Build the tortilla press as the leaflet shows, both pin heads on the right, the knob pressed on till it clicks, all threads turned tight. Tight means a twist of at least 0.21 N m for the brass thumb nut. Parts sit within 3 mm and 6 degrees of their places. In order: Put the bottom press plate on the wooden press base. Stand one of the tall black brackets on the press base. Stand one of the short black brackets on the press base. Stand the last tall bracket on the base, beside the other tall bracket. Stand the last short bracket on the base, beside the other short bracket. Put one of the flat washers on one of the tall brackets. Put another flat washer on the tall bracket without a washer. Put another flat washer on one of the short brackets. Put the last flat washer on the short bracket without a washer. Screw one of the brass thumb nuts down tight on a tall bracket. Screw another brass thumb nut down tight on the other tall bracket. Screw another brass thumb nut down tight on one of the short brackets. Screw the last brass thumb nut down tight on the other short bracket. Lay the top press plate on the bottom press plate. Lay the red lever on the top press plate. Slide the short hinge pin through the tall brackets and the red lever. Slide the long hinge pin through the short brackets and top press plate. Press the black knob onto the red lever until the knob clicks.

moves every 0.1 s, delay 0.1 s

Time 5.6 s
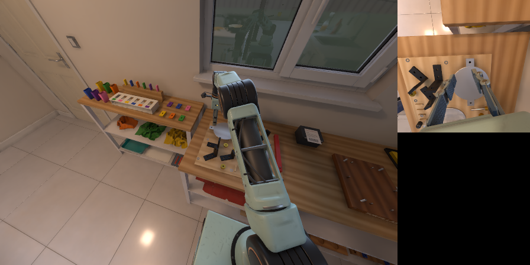C548 R529649415500600499510501599047e527553332

R495525519501513500500
R497517511502509500500
R499511505501506501500
R499505502
hold
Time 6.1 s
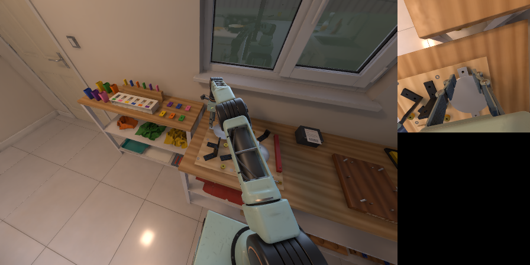C548 R526661424500600499532501595047e527572338

hold
hold
hold
R500508498501500499500
R501516497501499499500
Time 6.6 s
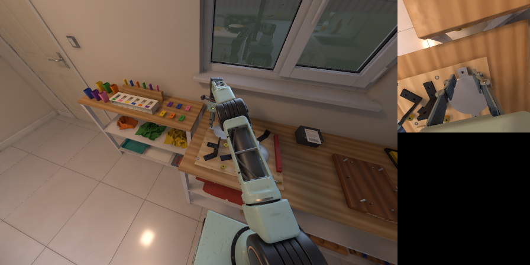C548 R526662424500600500532500595047e528572338

R501519497500499499500
R502518498
R501515499
R500510500
R500506500
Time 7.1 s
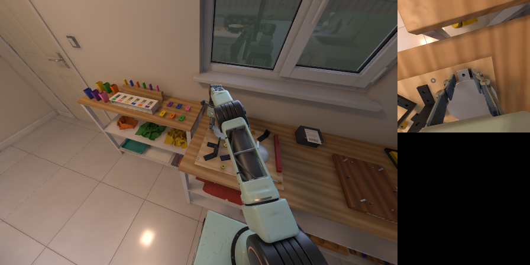C548 R527671423501600500532500595047e526574339

hold
hold
R500499500500500500460
R500500500500500500460
R500500500500500500460
R500500500500500500460
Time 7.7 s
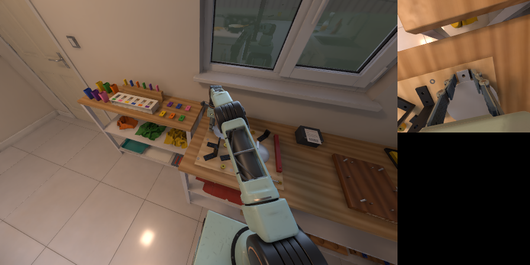C548 R527672423501600500532500595040e526575339

hold
hold
hold
hold
R501493500
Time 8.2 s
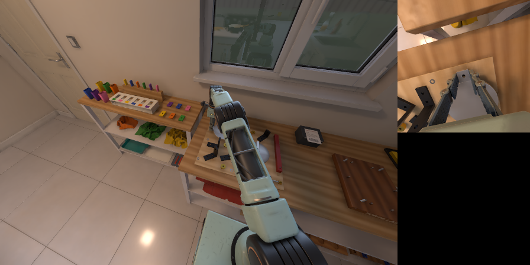C548 R527672423501600500532500595031e527575339

R502484499
R504472499
R507464498
R512457496
R517451494
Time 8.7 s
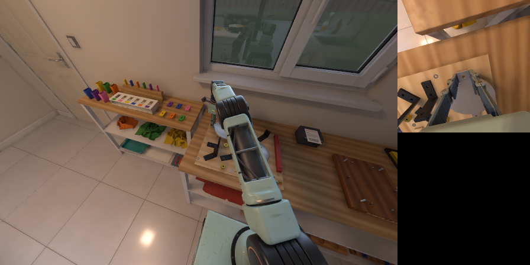C548 R528662422500600500532500595031e527567337

R523451492
R527455491
R532459489
R536462488
R541466487
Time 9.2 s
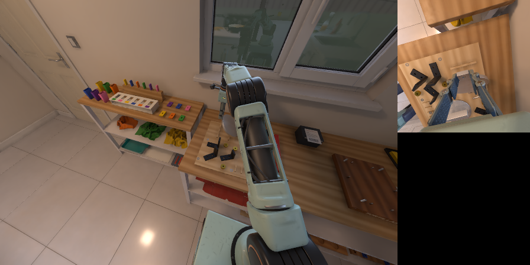C548 R541638418500600501532499595031e533550331

R542471486
R544475485
R545476485
R542471486
R536466485
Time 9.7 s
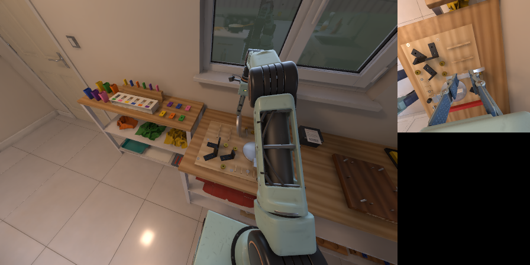C548 R562624411500600500532500595032e543539325

R533461483
R532461480
R532464477500501499500
R535467475
R536470475
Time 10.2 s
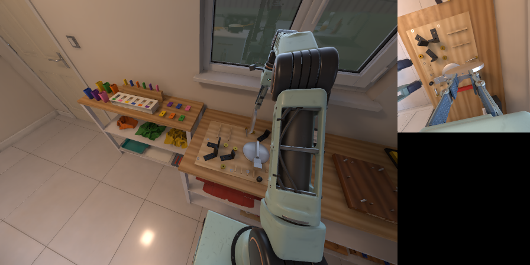C548 R584605400501600500532500595031e550530318

R537472474
R538473473500501499500
R538473473
R539474473
R539474473500501500500
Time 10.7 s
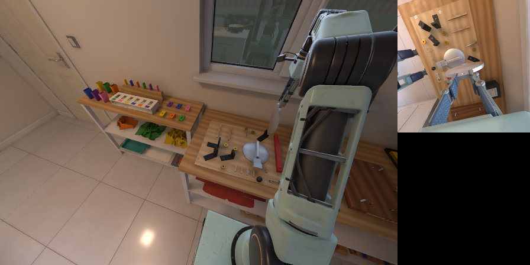C548 R604590385501600500533500594031e558523309

R538475473
R537475473500501499500
R538474473
R538474473
R539475473500501499500
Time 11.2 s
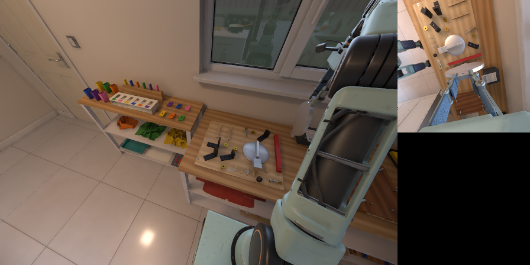C548 R625577370500600500535500594031e568522304

R539475473
R538474473500501499500
R537475474
R533478478
R523485485
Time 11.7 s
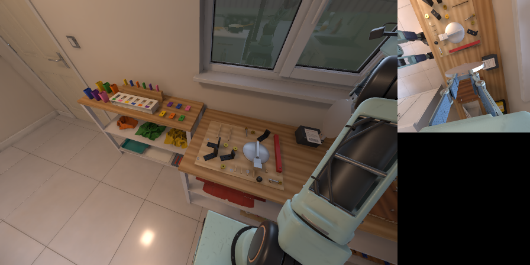C548 R646564355500600500536500593031e585529302

R510493493501501499500
hold
hold
hold
hold
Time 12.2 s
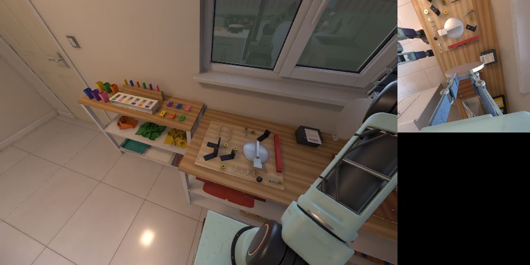C548 R652561351501600501537499593031e595537302

hold
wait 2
B500497500
B500492500
B500488500
B500485500
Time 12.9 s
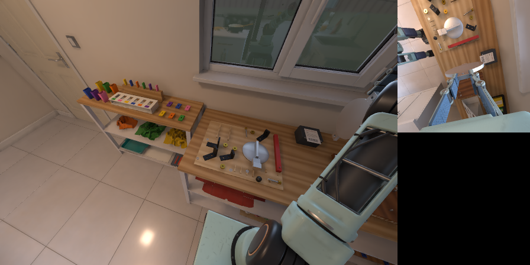C548 R652561351501600501537499593031e596537301

B500481500
B500478500
B500475500
B500472500
B500469500
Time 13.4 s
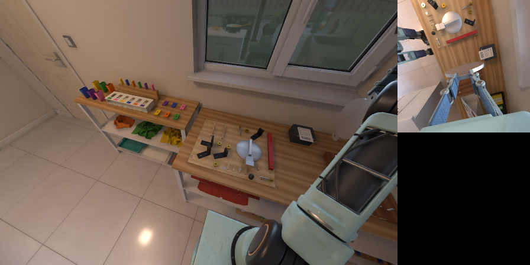C548 R652561351501600501537499593031e595537302

B500467500
B500465500
B500464500
B500463500
B500462500
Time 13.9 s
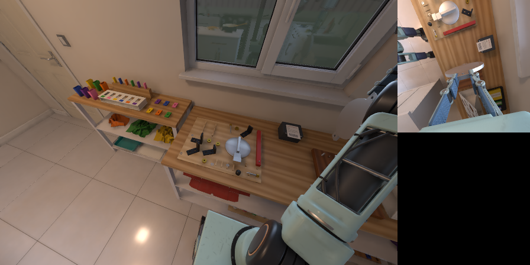C548 R652561351501600501537499593031e595537302

B500462500
B500463500
B500464500
B500465500
B500466500
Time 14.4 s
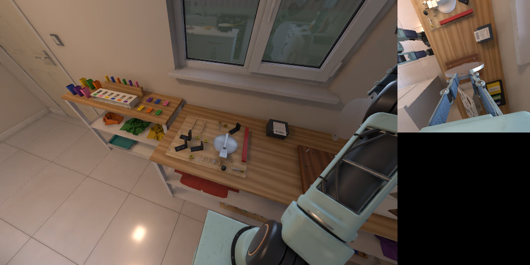C548 R652561351501600501537499593031e595537302

B500468500
R498498499 B500470500
B500472500
B500476500
B500479500
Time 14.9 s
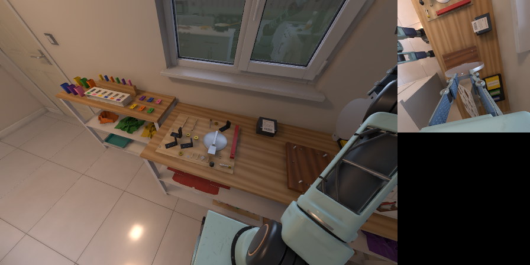C548 R652561351501600500537499593031e595537302

B500483500
B500487500
B500491500
B500495500
hold
